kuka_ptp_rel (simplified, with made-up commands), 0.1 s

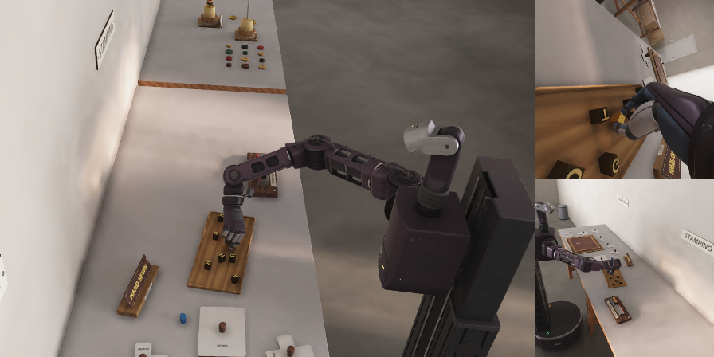R joints 80 48 -97 71 133 -67 -120, 528 -186 806, 29 20 -94, -52 85 2, 7, tips 13 25 104, 13 51 105, 6 37 55, -8 34 49, -18 34 45. Torso joints 579. Base. Camera 427 1104 1983, 1 -81 -58, -99 -7 9

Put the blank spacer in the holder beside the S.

GRIP(0.0)
